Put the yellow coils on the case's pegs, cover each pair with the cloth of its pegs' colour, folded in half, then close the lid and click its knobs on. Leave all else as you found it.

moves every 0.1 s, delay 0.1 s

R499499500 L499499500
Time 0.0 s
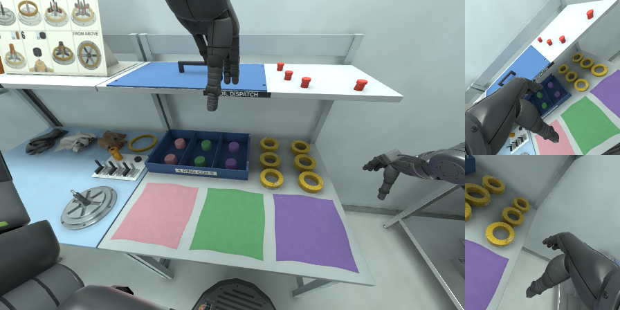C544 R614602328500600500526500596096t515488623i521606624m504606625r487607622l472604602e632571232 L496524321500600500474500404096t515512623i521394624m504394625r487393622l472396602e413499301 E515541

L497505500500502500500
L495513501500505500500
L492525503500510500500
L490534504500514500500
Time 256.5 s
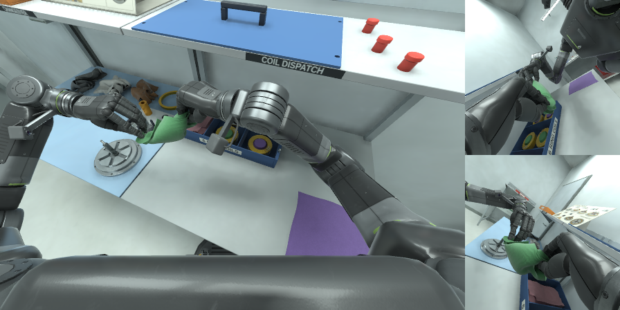C557 R470569328453583531429444543000t514542623i522550626m503550626r488547622l473549609e572592304 L439579321563578494424562518000t514451621i523449626m503450627r488453622l473451609e375586263 E500554

R506492498511496493500 L512520494513511504500
R506491498511496493500 L513520494512511504500e505506504
R506492499510497493500 L513520494512510504500e502501503
R507492499510497492500 L512520494513511505500e502502502
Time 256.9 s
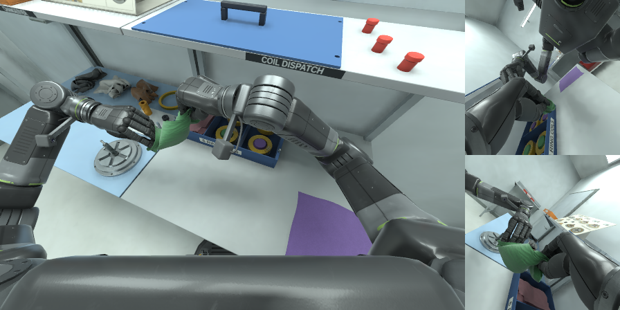C557 R473566328460582541422446531000t514542623i522550626m503550626r488547622l473549609e575586307 L443588319558581499425554539000t514451621i523449626m503450627r488453622l473451609e377588265 E500554

R507492498510496492500 L512520494513511505500e504505503
R507492498510496493500 L512520494513511504500
R507491499510496493500 L512520494512510504500
R506492499509497494500 L511519494511509504500
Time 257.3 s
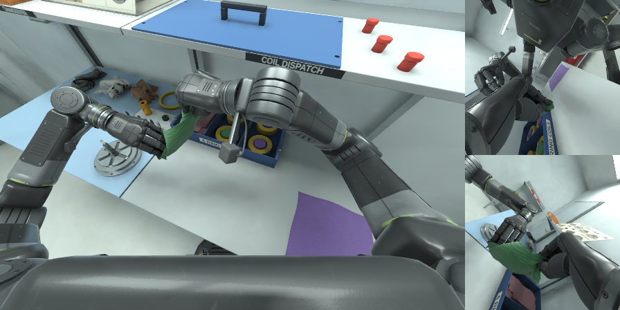C557 R475564328466580550415451520000t514542623i522550626m503550626r488547622l473549609e577581309 L448596318554584506430541558000t514449621i523449626m502448628r488453622l473451609e379591266 E500554

R505492499508497494500 L509517495509508504500
R504494499506497496500 L508514496507507503500t510462469m504523486
R504494499505498497500 L506511496505505502500
L503507497503503502500
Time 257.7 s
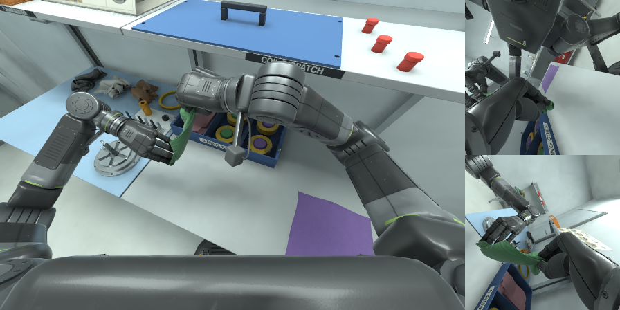C557 R476563328469577556411456513000t514542623i522551626m503550626r488547622l473549609e578577310 L451601316553584510435533568000t513448620i523448626m502446629r488453622l473451609e381593267 E500554

R503495500
hold
Rt510549464i495467480m503480489 L500501499
hold
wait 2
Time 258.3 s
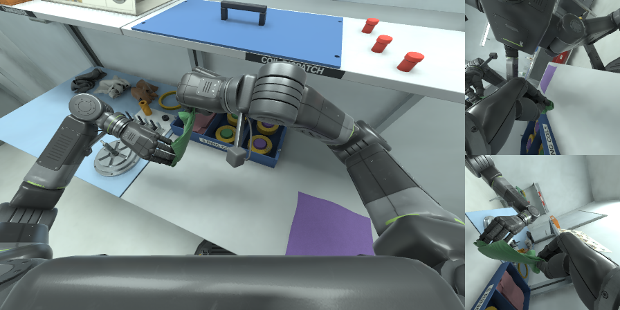C557 R476563328470577556411456512000t514542623i522551626m503550627r488547622l473549609e578577310 L451602316552585511435531570000t513448620i523448626m502446629r488453622l473451609e381593267 E500554

hold
L502498500
L504494501
L506492502
R502496499500500500500 L506491502
hold
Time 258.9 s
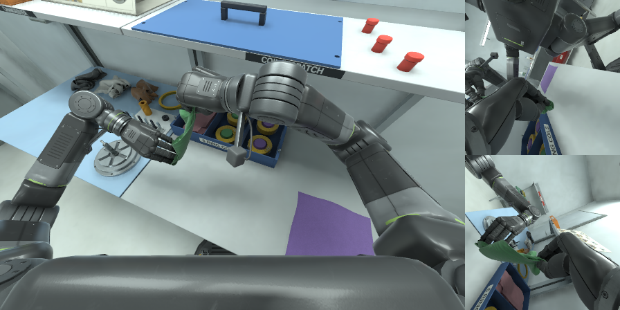C557 R477562328470577557411456512000t514542623i522551626m503550627r488547622l473549609e578577310 L452600317552585511435531569000t513448620i523448626m502447629r488453622l473451609e382593270 E500554

hold
L501499499
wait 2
Lt509467475i494530483m503519488r500498500l499498500
Lt505488492i497512494m502504495r499490501l498489501
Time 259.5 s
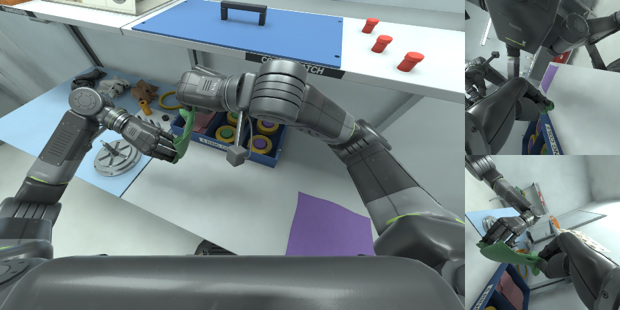C557 R477562328470577557411456512000t514542623i522551626m503550627r488547622l473549609e578576310 L453599317552585510435531569000t513448620i523448626m502447629r488453622l473451609e382593270 E500554

Lt502518503i499491499m501488497r499480501l498481501
Lt501531505i499481500m501484498r499477501l500481500
Lt502537506i499479499m502483497r501485499
Rt510550463 Li498485499m501489499r501492499l501492499
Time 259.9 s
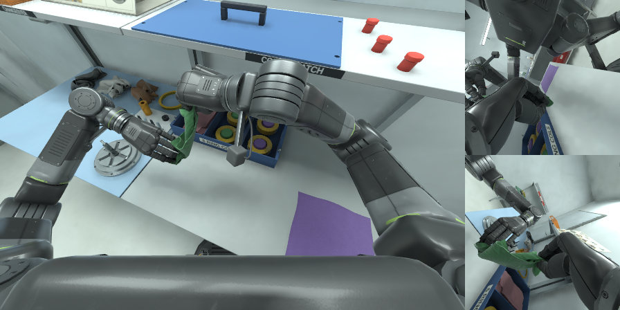C557 R477562328470577557411456512000t514542623i522551626m503550627r488547622l473549609e578576310 L453599317551585510435531569017t514467623i522435626m504433626r487432623l471432610e382593270 E500554

Lt500507500i499496499m500497499l501495499
Lt500498500i499501500
hold
Ll500499500
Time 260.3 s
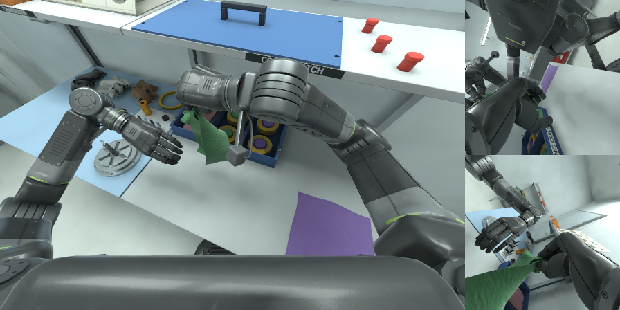C557 R477562328470577557411456512000t514542623i522551626m503550627r488547622l473549609e578576310 L453599317551585510435531569039t515481624i521427625m504427625r488428622l472427609e382593270 E500554

hold
hold
L500498499t500501500i500499500m500499501r500499500l500499500
L497497499t500507500i500494500m500494501r500493500l500493500
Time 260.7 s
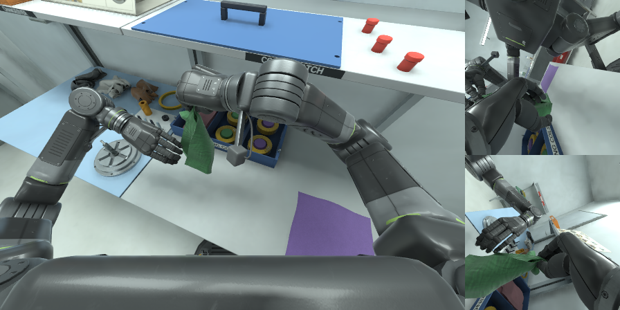C557 R477562328470577556411456512000t514542623i522551626m503550627r488547622l473549609e578576310 L453599317551585510435531569036t515478624i521428625m504428625r488428622l472426609e382593270 E500554

L493496498t500512500i500488500m500488500r500488500l500488500
L489494497
L485493497
L484495496502500499500m500498500l500498500
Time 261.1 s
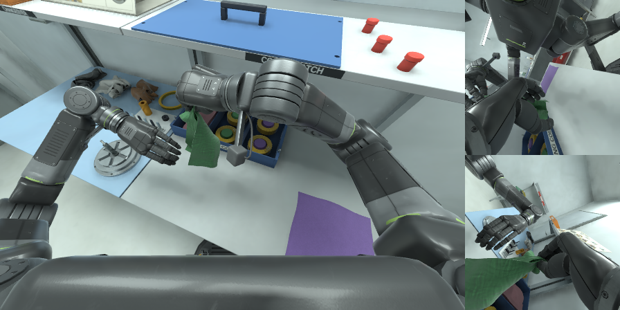C557 R477562328470577556411456512000t514542623i522551626m503550627r488547622l473549609e578576310 L449597317551585510435531569058t515489624i521417625m504416625r488416622l472414609e380591268 E500554

L486499495504500499500r500499500
L490502494508499497500
L494503494512498495500
L497505494514498494500
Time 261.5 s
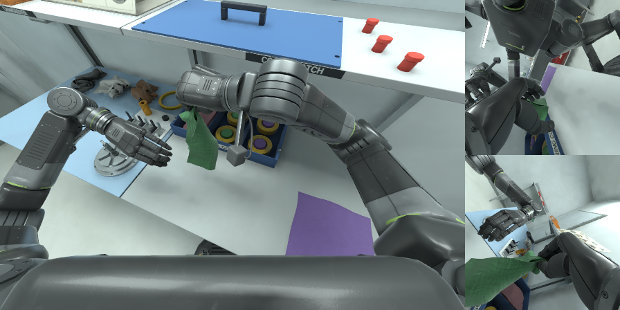C557 R477562328470577556411456512000t514542623i522551626m503550627r488547622l473549609e578576310 L444597316553583515435529571060t515491624i521416625m504415625r488415622l472413609e378590264 E500554

L498506494514498495500e493501473
L499507495514498495500e495502473
L498507495514498494500e497505472
L499508495515499494500e501509472
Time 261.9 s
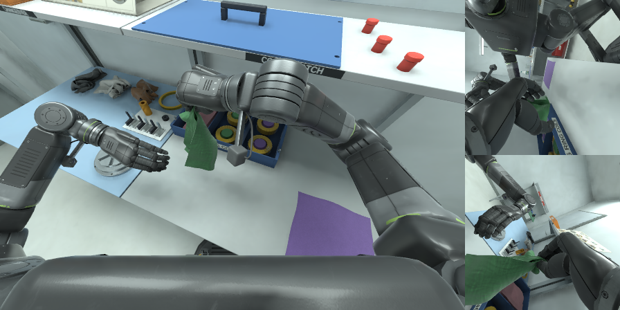C557 R477562328470577556411456512000t514542623i522551626m503550627r488547622l473549609e578576310 L443600314559573534435519573060t515491624i521416625m504415625r488415622l472413609e375592251 E500554

L499509494515499494500
L499509494514498494500
L499510494514498494500
L500509495514498495500
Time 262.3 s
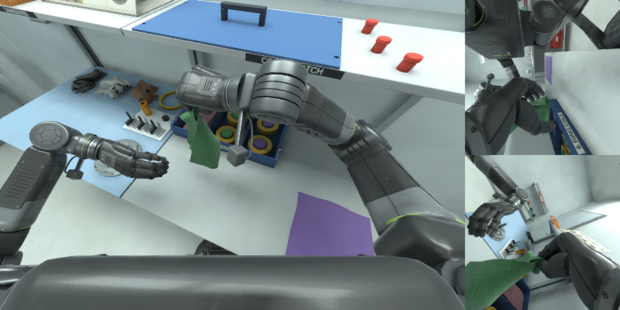C557 R477562328470577556411456512000t514542623i522551626m503550627r488547622l473549609e578576310 L442603313564559548434510575060t515491624i521416625m504415625r488415622l472413609e377597239 E500554

L500509495514498495500
L500508496512499495500
L500506497509499496500
L501503499505500498500
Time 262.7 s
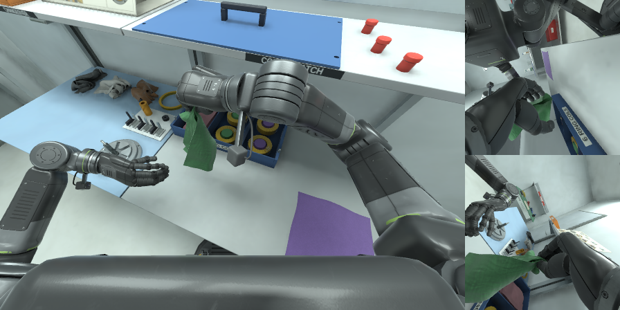C557 R477562328470577556411456512000t514542623i522551626m503550627r488547622l473549609e578576310 L442606312567545559433501575060t515491624i521416625m504415625r488415622l472413609e382603231 E500554

hold
L501499500501500500500
hold
hold
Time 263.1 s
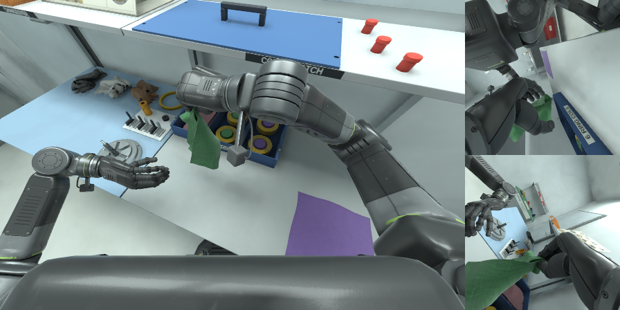C557 R477562328470577557411456512000t514542623i522551626m503550627r488547622l473549609e578576310 L442607311567542561433500574060t515491624i521416625m504415625r488415622l472413609e383604230 E500554

hold
hold
hold
hold
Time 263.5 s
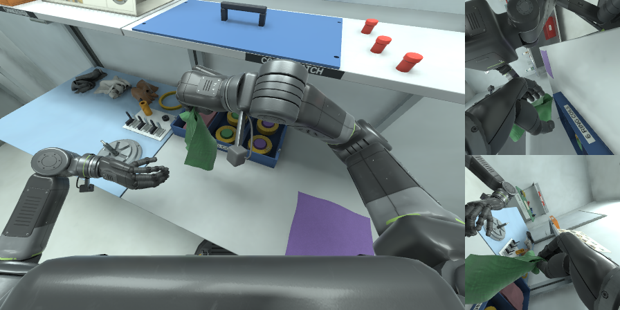C557 R477562328470577557411456512000t514542623i522551626m503550627r488547622l473549609e578576310 L442607311567542561433500574060t515491624i521416625m504415625r488415622l472413609e383604230 E500554

hold
hold
hold
hold
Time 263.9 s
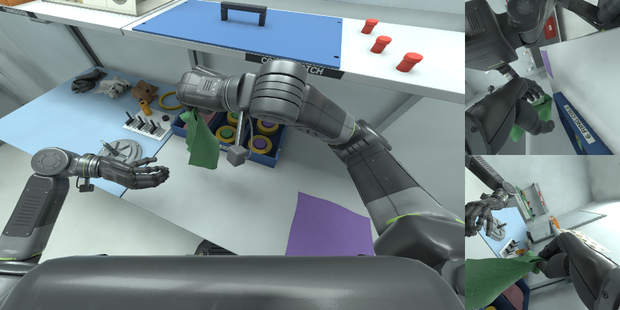C557 R477562328470577557411456512000t514542623i522551626m503550627r488547622l473549609e578576310 L442607311567542561433500574060t515491624i521416625m504415625r488415622l472413609e383604230 E500554

hold
hold
hold
hold
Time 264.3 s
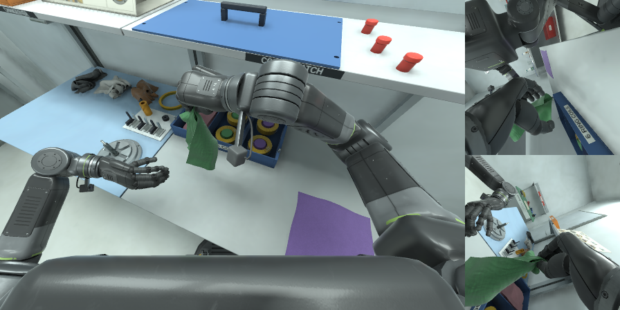C557 R477562328470577557411456512000t514542623i522551626m503550627r488547622l473549609e578576310 L442607311567542561433500574060t515491624i521416625m504415625r488415622l472413609e383604230 E500554

hold
hold
hold
hold
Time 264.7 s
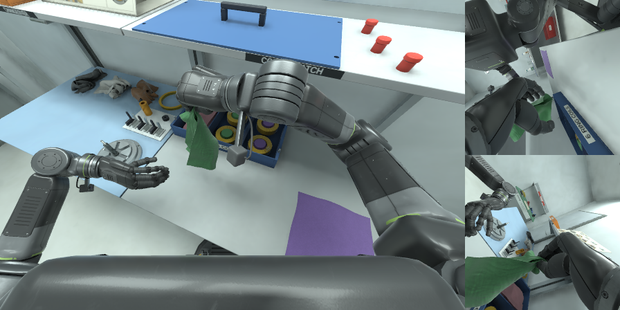C557 R477562328470577557411456512000t514542623i522551626m503550627r488547622l473549609e578576310 L442607311567542561433500574060t515491624i521416625m504415625r488415622l472413609e383604230 E500554

hold
hold
hold
hold
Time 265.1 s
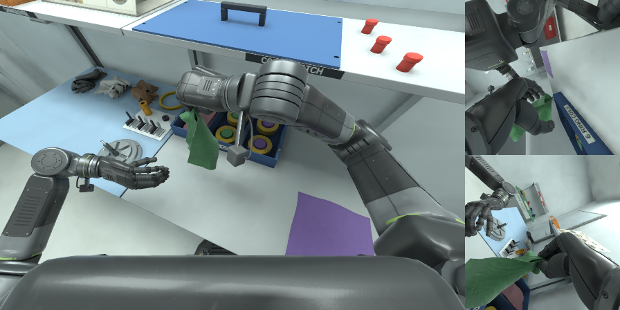C557 R477562328470577557411456512000t514542623i522551626m503550627r488547622l473549609e578576310 L442607311567542561433500574060t515491624i521416625m504415625r488415622l472413609e383604230 E500554

hold
hold
hold
hold
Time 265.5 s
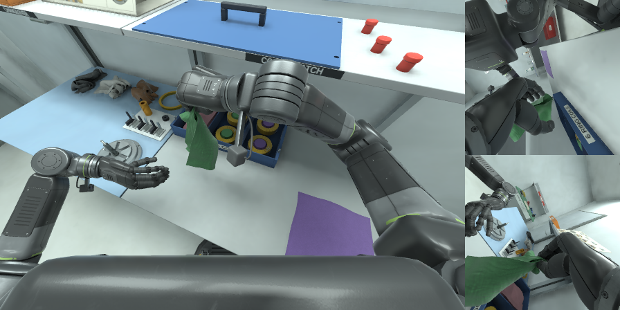C557 R477562328470577557411456512000t514542623i522551626m503550627r488547622l473549609e578576310 L442607311567542561433500574060t515491624i521416625m504415625r488415622l472413609e383604230 E500554

hold
hold
hold
hold
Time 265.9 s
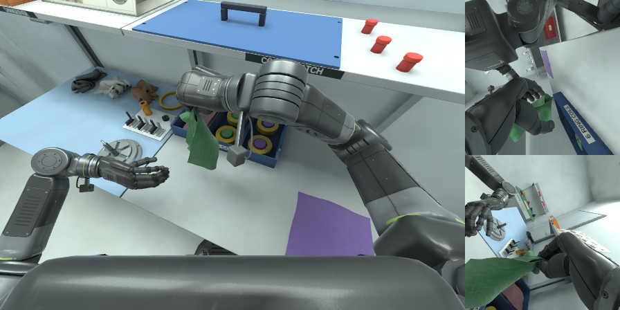C557 R477562328470577557411456512000t514542623i522551626m503550627r488547622l473549609e578576310 L442607311567542561433500574060t515491624i521416625m504415625r488415622l472413609e383604230 E500554

hold
hold
hold
hold
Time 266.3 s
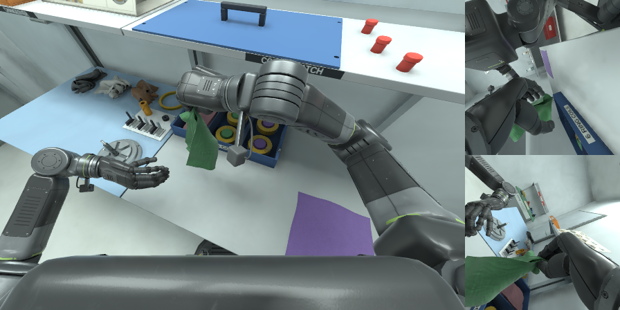C557 R477562328470577557411456512000t514542623i522551626m503550627r488547622l473549609e578576310 L442607311567542561433500574060t515491624i521416625m504415625r488415622l472413609e383604230 E500554

L501498502500502499500t500505500i500495500m500495500r500495500l500496500
L502496503500505499500t500511500i500489500m500490500r500489500l500492498
L503494506501509498500t500515500i500485500m500485500r500486500l500489496
L504493507502512497500t500517499i500487500m500483500r500484500l500488494
